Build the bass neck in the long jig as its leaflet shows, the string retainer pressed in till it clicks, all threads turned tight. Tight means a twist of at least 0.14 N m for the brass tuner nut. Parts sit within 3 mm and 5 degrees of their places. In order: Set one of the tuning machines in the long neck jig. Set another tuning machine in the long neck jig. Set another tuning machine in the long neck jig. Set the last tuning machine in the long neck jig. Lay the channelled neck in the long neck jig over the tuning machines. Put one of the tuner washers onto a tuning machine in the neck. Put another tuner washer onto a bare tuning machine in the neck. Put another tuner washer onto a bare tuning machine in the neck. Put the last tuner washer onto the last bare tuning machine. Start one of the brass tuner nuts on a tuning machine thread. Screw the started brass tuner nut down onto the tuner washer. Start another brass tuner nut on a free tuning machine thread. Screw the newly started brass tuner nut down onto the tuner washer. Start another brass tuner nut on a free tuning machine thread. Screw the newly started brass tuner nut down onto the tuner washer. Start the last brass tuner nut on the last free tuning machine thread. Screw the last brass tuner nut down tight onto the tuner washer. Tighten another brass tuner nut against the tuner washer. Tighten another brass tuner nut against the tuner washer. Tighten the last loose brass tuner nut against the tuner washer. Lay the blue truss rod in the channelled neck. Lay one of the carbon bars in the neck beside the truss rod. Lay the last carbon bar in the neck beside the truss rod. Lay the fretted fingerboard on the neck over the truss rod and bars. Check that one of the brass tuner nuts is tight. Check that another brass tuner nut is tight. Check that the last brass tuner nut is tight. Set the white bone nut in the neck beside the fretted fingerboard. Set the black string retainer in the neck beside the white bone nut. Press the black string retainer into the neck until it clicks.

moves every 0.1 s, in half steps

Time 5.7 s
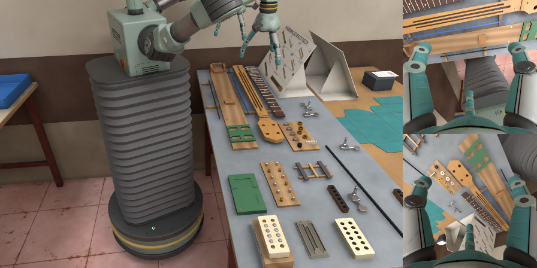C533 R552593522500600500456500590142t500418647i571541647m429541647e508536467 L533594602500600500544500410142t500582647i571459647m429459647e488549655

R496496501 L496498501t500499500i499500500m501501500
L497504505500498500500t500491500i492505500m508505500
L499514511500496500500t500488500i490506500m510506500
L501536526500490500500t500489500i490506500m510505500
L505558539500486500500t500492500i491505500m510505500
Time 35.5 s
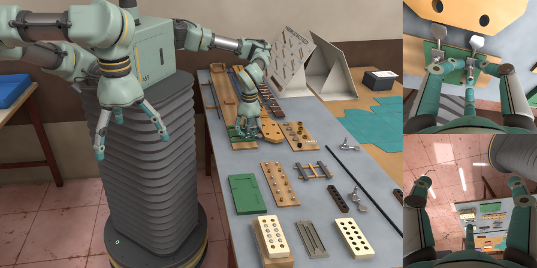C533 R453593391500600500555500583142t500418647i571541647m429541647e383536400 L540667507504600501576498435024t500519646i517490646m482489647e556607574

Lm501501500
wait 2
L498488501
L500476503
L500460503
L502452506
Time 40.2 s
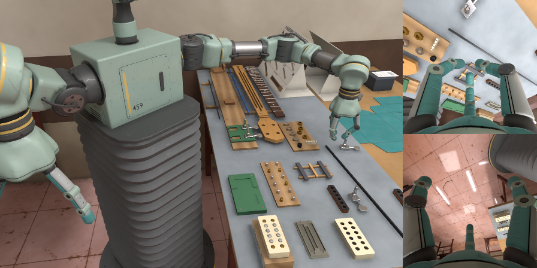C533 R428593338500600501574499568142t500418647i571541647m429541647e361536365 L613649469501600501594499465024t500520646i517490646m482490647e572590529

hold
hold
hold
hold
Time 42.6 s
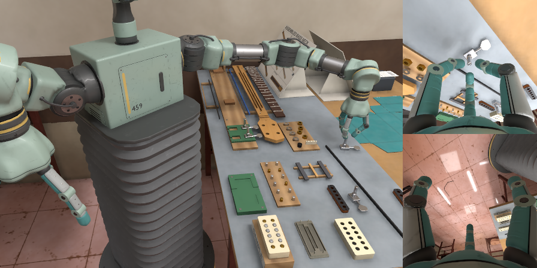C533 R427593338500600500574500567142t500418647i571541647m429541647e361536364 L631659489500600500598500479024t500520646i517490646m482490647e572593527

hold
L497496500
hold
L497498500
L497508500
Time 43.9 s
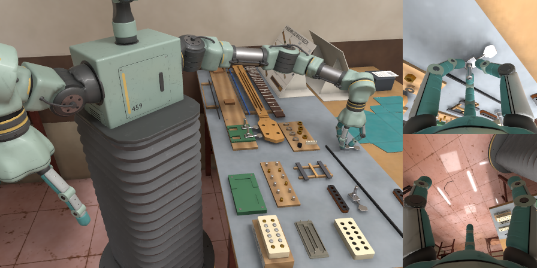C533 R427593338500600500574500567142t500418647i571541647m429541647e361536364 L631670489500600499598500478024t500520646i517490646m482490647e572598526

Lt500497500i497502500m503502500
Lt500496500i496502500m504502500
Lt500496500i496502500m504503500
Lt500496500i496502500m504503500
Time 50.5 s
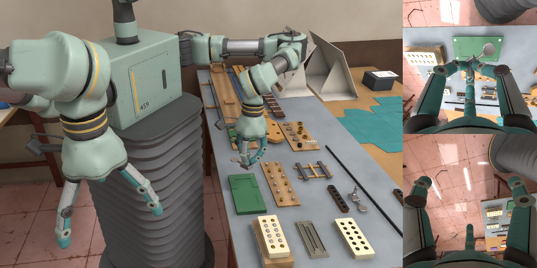C533 R458593339500600500557500582142t500418647i571541647m429541647e385536351 L529640429497599488442508581008t500512645i510494646m489495646e567577494

B500500576
B500500580
B501500584
B501501587
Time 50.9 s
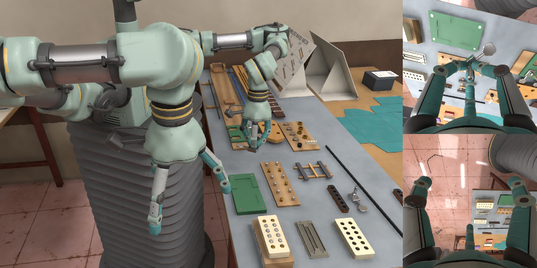C533 R484593346500600500540500592142t500418647i571541647m429541647e414536343 L536640448499599488428508569008t500512645i510494646m489495646e560577521

B501501589
B500500590
B500500589
B500500588
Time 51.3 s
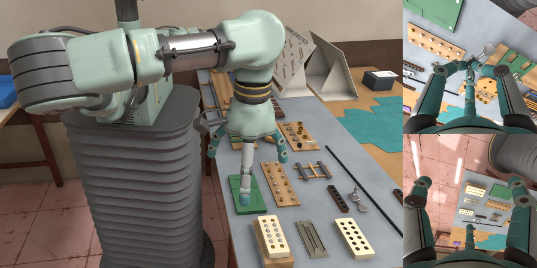C533 R518593364500600500513500599142t500418647i571541647m429541647e447536341 L540640476503599488412508546008t500512645i510494646m489495646e544577550

Li489508493m514505492 B501500585
B501500582
B501500578
B500500573
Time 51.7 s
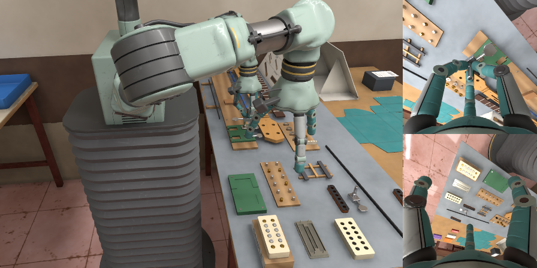C533 R541593385500600500490500600142t500418647i571541647m429541647e478536347 L537640499505599489403508525008t500512646i511494646m490494646e524577572

B500500567
B500500559
Lm513506493 B501500552
B501500544
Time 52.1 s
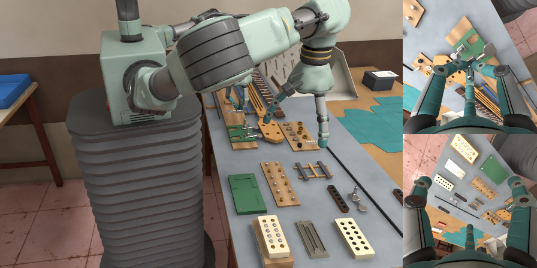C533 R554593402500600500474500597142t500418647i571541647m429541647e499536355 L531640515507599490401508509008t500512646i511494646m490494646e506577586

B500500535
B500500525
B500500516
hold
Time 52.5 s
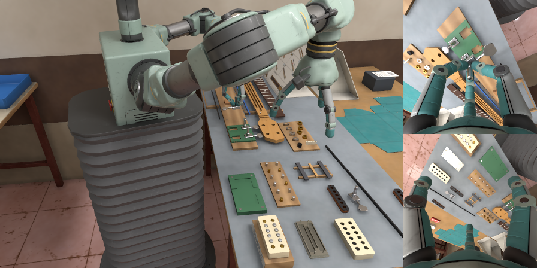C533 R559593410500600500468500595142t500418647i571541647m429541647e508536360 L529640521508599490400508502008t500512646i511494646m490494646e498577591

hold
hold
hold
L498498501
hold
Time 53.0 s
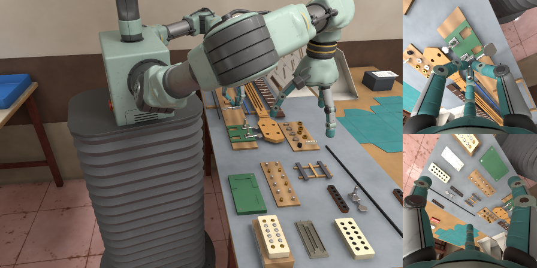C533 R559593410500600500468500595142t500418647i571541647m429541647e508536360 L529640520508599491400508503008t500512646i511494646m490494646e497577591

hold
Li488507493m512507493
hold
hold
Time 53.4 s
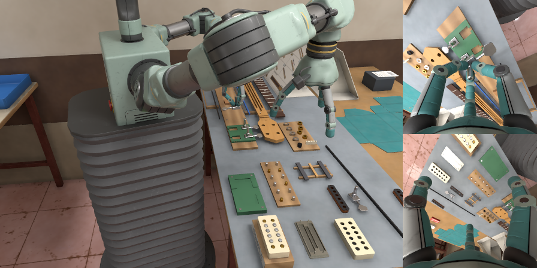C533 R559593410500600500468500595142t500418647i571541647m429541647e508536360 L529640521508599491400508503008t500512646i510494646m489495646e497577591

L497508500
L497524500
L497554500
L499578498501502502500
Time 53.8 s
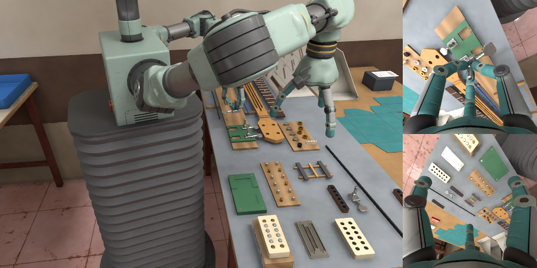C533 R559593410500600500468500595142t500418647i571541647m429541647e508536360 L529646520508599491400508503008t500512646i510494646m489495646e498580591

L500594497
L500594497
L499576498502500499500
L497552500
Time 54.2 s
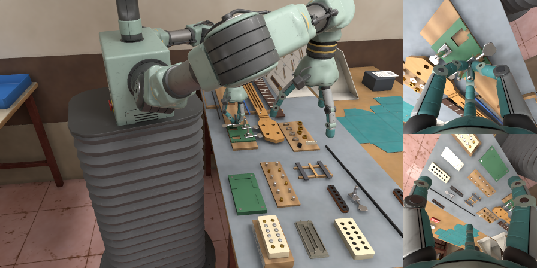C533 R559593410500600500468500595142t500418647i571541647m429541647e509536360 L529661520507599492400507504008t500512646i510494646m489495646e499590589

L496526501
hold
hold
hold
L495498507501504502500
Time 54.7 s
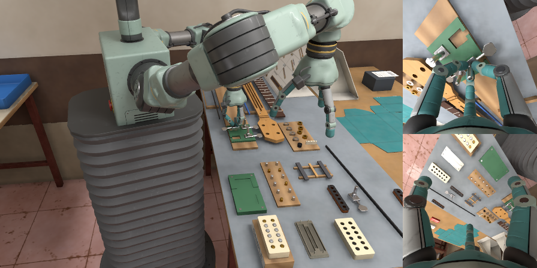C533 R559593410500600500468500595142t500418647i571541647m429541647e508536360 L529663520507599492400508503008t500512646i510494646m489495646e499592589

L494498511501508502500
L493498517501510502500
L492498518501510502500
L492498512501508502500
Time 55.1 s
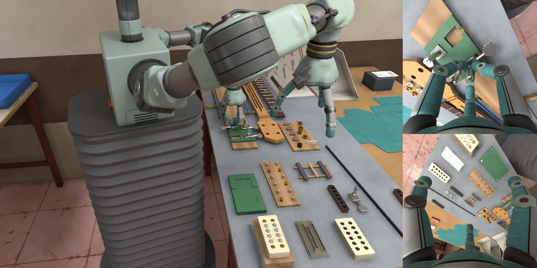C533 R559593410500600500468500595142t500418647i571541647m429541647e508536360 L528664522506600492401507508008t500512646i510494646m489495646e498591590

L495498507
hold
hold
hold
L497500500
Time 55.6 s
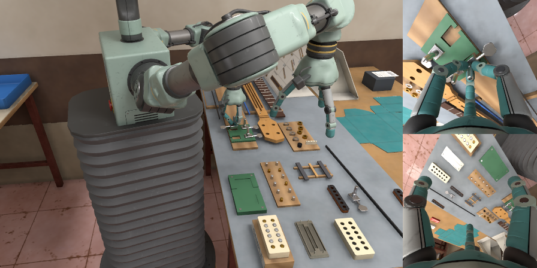C533 R559593410500600500468500595142t500418647i571541647m429541647e508536360 L528664523505600493401506511008t500512646i510494646m489495646e498591590

L496504501499500498500
L496508501
L497508503
L497504503
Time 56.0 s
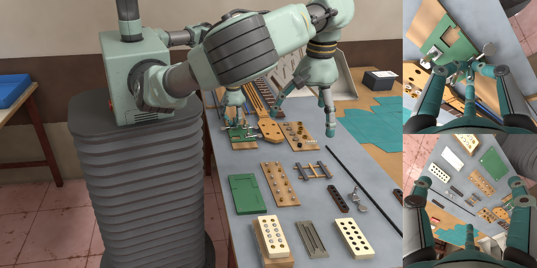C533 R559593410500600500468500595142t500418647i571541647m429541647e508536360 L528665523506600492401507511008t500512646i510494646m489495646e497592591

L494500502
L493498504
L493498504
L494500502503500503500
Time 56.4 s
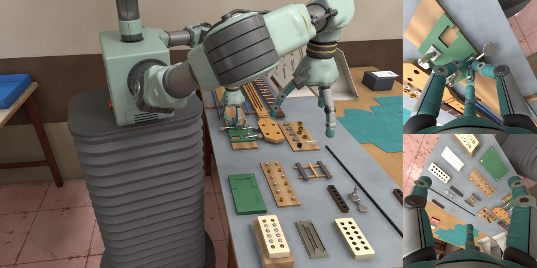C533 R559593410500600500468500595142t500418647i571541647m429541647e508536360 L527666523506600492401507511008t500512646i510494646m489495646e497592591

L497500500505500506500
L500502497508500506500
L502502496509500508500
L503502497509500508500t500490495m513505493
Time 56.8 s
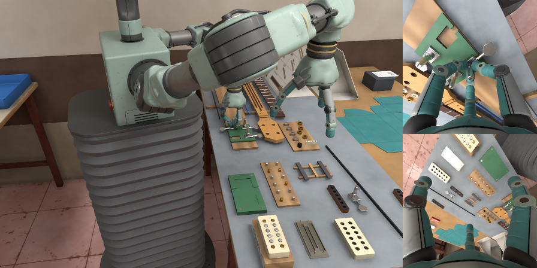C533 R559593410500600500468500595142t500418647i571541647m429541647e508536360 L528666523502600497401502511008t500512646i510494646m489495646e499591588

L503502497508500509500
L502502499
L499504498t500493496i491505495m510504495
Lt500498499i497502499m503502499
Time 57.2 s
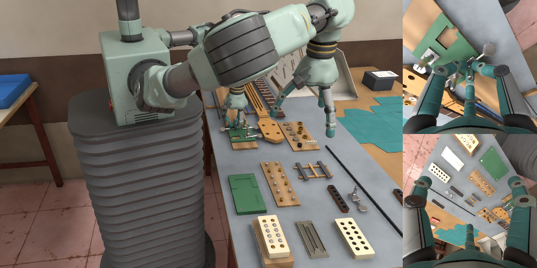C533 R559593410500600500468500595142t500418647i571541647m429541647e508536360 L528667522498600500401498511008t500512645i511494646m489494646e502591585

Lt500501500i501500500m499500500
Lt500502500i502499500m498499500
Lt500503500i503499500m498498500
L498500501t500504500i504498500m497498500
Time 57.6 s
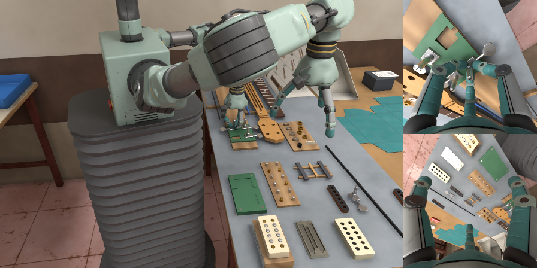C533 R559593410500600500468500595142t500418647i571541647m429541647e508536360 L528667522498600500401498511014t500516646i513493646m487493646e502591585

Lt500503500m497498500
Lt500501500m497498500
Lm497498500
hold
Lm498498501
hold
Lm498499501
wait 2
R497496503t500508500i493496500m507496500 L496488501
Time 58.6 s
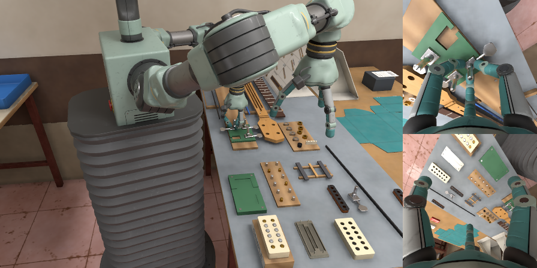C533 R559593410500600500468500595142t500418647i571541647m429541647e509536360 L528667522498600500401498511020t500517646i516491646m484491646e502591585

R497494503t500512500i490494500m510494500 L496476501
Rt500511500i491495500m509495500 L498460501
R496494501t500508499i491495499m509495499 L495452504500498500500t500501500i501499500e497480505
Rt500506500i491495500m509495500 L489442521500482500500t500502500e485476519
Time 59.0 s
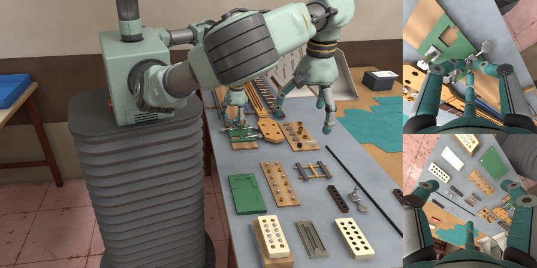C533 R559592410500600500468500595120t500432647i559534647m441534647e508536361 L528662522498600500401498511021t500518646i516491646m483491646e502588586

Rt500505500i491495500m509495500 L479436543502462499500
Rt500506500i490494500m510494500 L467428574502434499500t500501501
Rt500507500i490494500m510494500 L454426599502412499500t500501501m500499500
Rt500508500i490494500m510494500 L446426617500396497500
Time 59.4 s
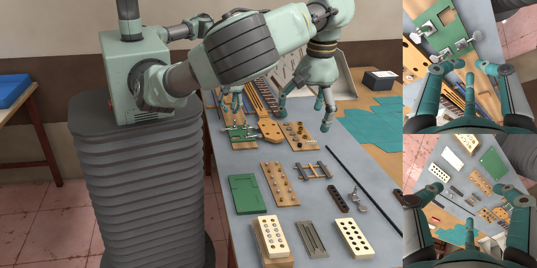C533 R559592410500600500468500595096t500440647i547527647m453527647e509535361 L524651533499600500402499479023t500520647i517490646m483491646e493582595

Rt500508500i490494500m510494500 L443428625500388497500
Rt500508500i490494500m510494500 L442432628500386497500
Rt500508500i490494500m510494500 L441434629502384499500
Rt500508500i489494500m511494500 L441438629502382499500
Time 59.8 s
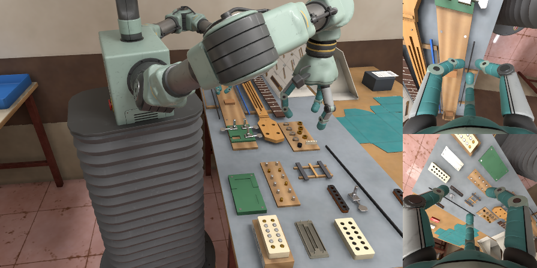C533 R559592410500600500468500595071t500450647i535520647m465520647e508536360 L515639554501600500437501423023t500520647i517490646m483490646e471578610

Rt500512500i489494500m511494500 L441442629502382499500
Rt500512500i489494500m511494500 L441448629500382497500
Rt500512500i489494500m511494500 L442456628500384497500
Rt500512500i495497500m505497500 L447468619499392498500
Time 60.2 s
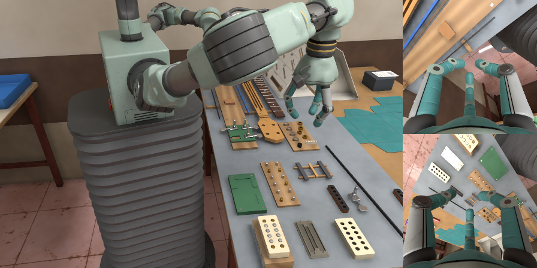C533 R559592410500600500468500595042t500464647i522513647m478513647e509536361 L505630577502600501502501400023t500520647i517490646m483490646e447577618

Rt500513500i495497500m505497500 L454482602500408500500
R499498498i498499499m502499499 L466500573500434500500
Rt500509497i486492494m514492494 L479512545503458500500
Rt500503500i499499500m501499500 L489512521503480500500
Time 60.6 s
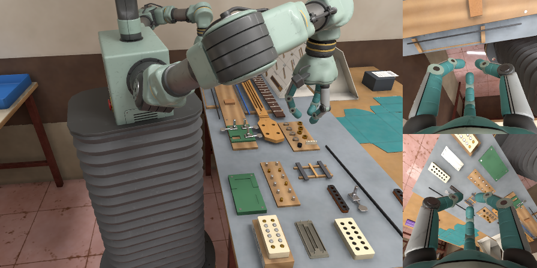C533 R559592411500600500468500595022t500478646i515509645m485509645e509535361 L499629592502600501546500411023t500520647i517490646m483490646e434578620

Rt500508497i491495496m509495496 L495506507
Rt500517493i483490489m517490489 L497500500500498500500
Rt500499501i505503502m495503502
hold
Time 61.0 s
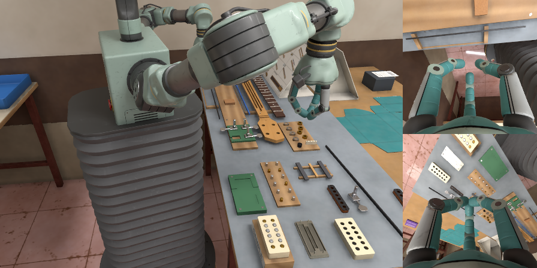C533 R559592410500600500468500595001t500489643i507503642m493503642e509535361 L498631593502600502549501413023t500520647i517490646m483490646e433579620

hold
hold
R496496498
L500496497
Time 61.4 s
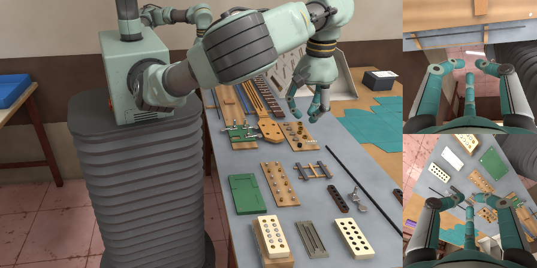C533 R559592410500600500468500595023t500480646i517510647m483510647e509535361 L498631593502600502549500413023t500520647i517490646m483490646e433579620

hold
R496496498
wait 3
R499498498
R500498494502502499500
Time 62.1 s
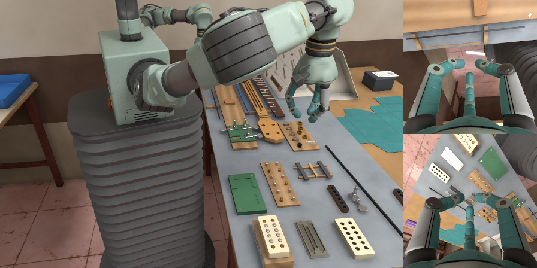C533 R558592410500600500468500595024t500480647i517510647m483510647e508535360 L498630592502600502549500413023t500520647i517490646m483490646e433579620

R502498487502504499500
R503500476504508499500
R506502465506510498500
R509504452509514498500e480522475
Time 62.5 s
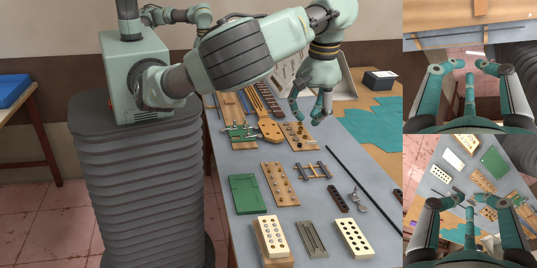C533 R560592406501600503473498596024t500480647i517510647m483510647e507537358 L499630592502600502549500413023t500520647i517490646m483490646e433579620

R512508444510516496500e476524473
R513512436513520497500e472530468
R513518430513522497500e473542463
R512526426514522498500e473550460
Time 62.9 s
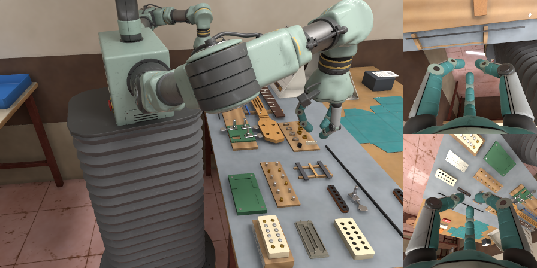C533 R562595396504599510484491598024t500480647i517510647m483510647e502543352 L498630592502600502549500413023t500520647i517490646m483490646e433579620

R512538423517524498500e474560459
R512548423518524500500e477570459
R512560426520522501500e483578462
R514572431521520503500e487584467
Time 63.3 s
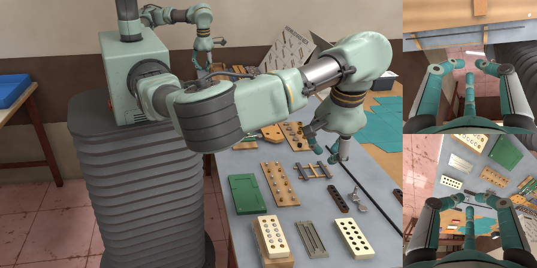C533 R565604383506598521497479598024t500480647i517510647m483510647e497555345 L499630592502600502549500413023t500520647i517490646m483490646e433579620

R516584443522518504500e499590474
R518594457521516506500e504596480
R521602476519514507500e518600490
R524608494519508507500e527600497
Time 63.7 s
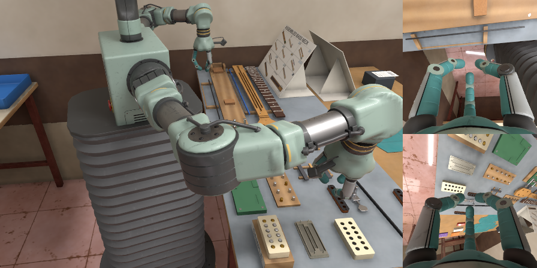C533 R568618377505595532506468594024t500480647i517510647m483510647e497571341 L499630592502600502549500413023t500520647i517490646m483490646e433579620

R529612512518504508500e536604508
R532612530515498508500
R538608549512494508500e558594529
R543600566509490508500e568578541
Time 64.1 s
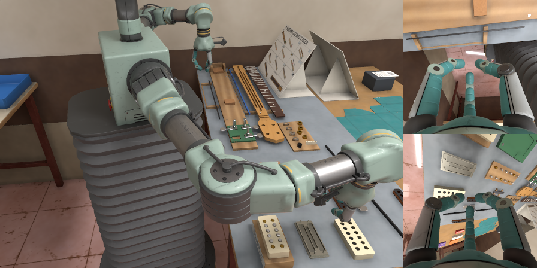C533 R574637380500591542508459591024t500480647i517510647m483510647e504589343 L499630592502600502549501413023t500520647i517490646m483490646e433579620

R549588580505486506500e580556552
R554580594501482504500e591554564
R554564594495480504500e588538569
R554548594492478499500e589522574
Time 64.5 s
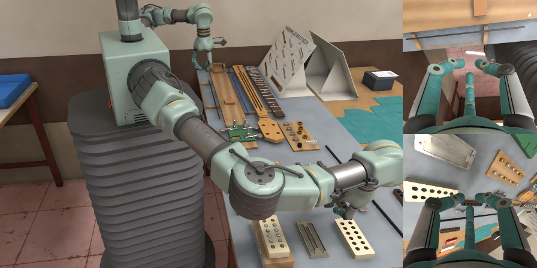C533 R584653397492590542500457591024t500480647i517510647m483510647e518598352 L499630592502600502549501413023t500520647i517490646m483490646e433579620

R554534591487476498500e587508578
R554518588485476495500e584496580
R554506580481478493500e580484582
R554492573479478492500e574472581
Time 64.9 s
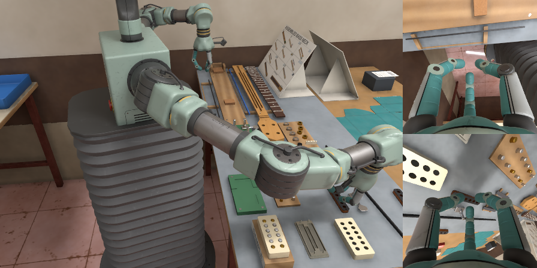C533 R593656410489593534488464593024t500480647i517510647m483510647e532598365 L499630592502600502549501413023t500520647i517490646m483490646e433579620

R553484560477480489500e565464576
R549476550477480489500e556460573
R547470538475484487500e550456568
R543464531477486489500e540458563
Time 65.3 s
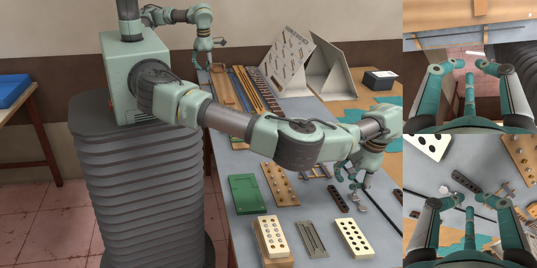C533 R602654418492598520475479594024t500480647i517510647m483510647e542591377 L499630592502600502549501413023t500520647i517490646m483490646e433579620

R538462522478488487500e536456556
R533462516479490489500e528462550
R529466512482492489500e523464541
R525468507485494492500e517468538 Le507498499
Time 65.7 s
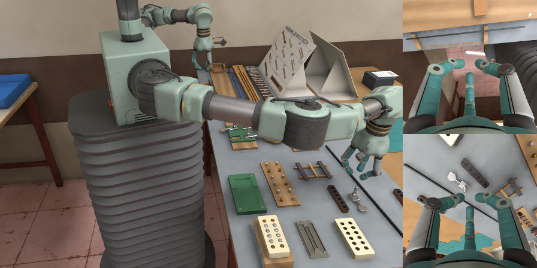C533 R609647422498600506467494594024t500480647i517510647m483510647e547584385 L499630592502600502549500413023t500520647i517490646m483490646e433579620

R520472504488496492500e515474532
R514478501490498495500e510480526
R506484500
R502490499497500497500
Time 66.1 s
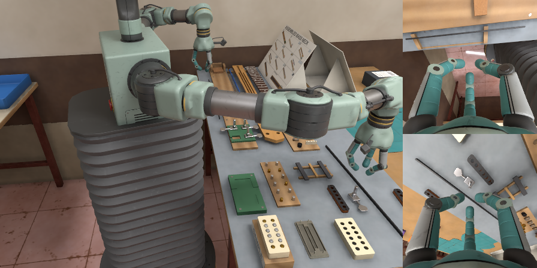C533 R612644422501600501466500594024t500480647i517510647m483510647e549580389 L498630592502600502549501413023t500520647i517490646m483490646e433579620

hold
hold
hold
R497512500
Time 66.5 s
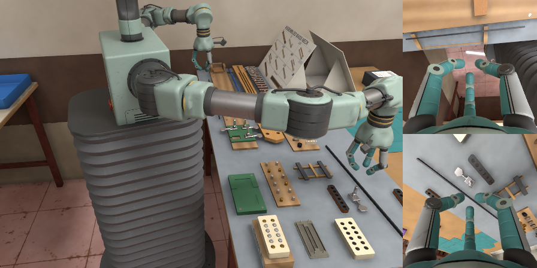C533 R612644422502600500466500594024t500480647i517510647m483510647e549580388 L498630592502600502549500413023t500520647i517490646m483490646e433579620

R497530500
R497558500
R499576498
R497574500 L499498498
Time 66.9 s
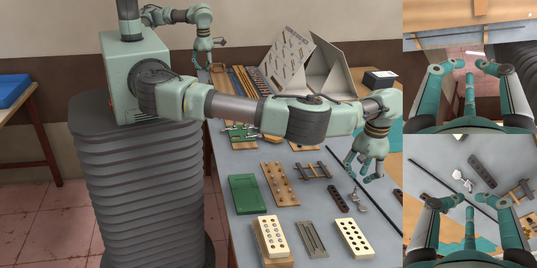C533 R612652422501600500466500594024t500480647i517510647m483510647e549584389 L498630592502600502549500413023t500520647i517490646m483490646e433579620

R499556498
R497530500
hold
hold
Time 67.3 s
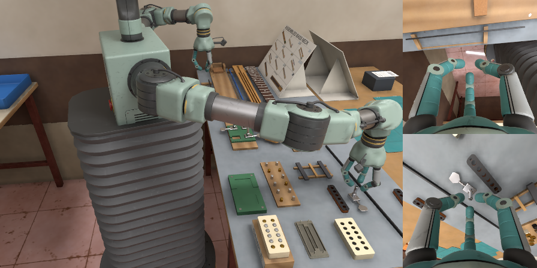C533 R612660422501600500466500594024t500480647i517510647m483510647e549588390 L499630592502600502549500413023t500520647i517490646m483490646e433579620

hold
R497508500498498501500
R497520500
R497538500
R497546500
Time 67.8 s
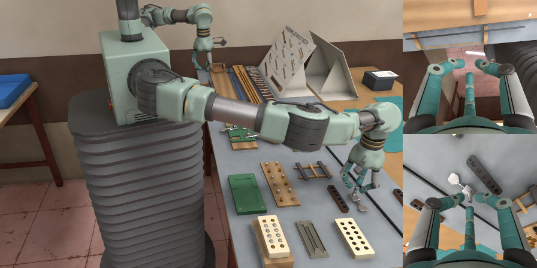C533 R612663422501600500465501594024t500480647i517510647m483510647e549590391 L499630592502600502549500413023t500520647i517490646m483490646e433579620

R497546500
R497534500
R497518500
R497506500
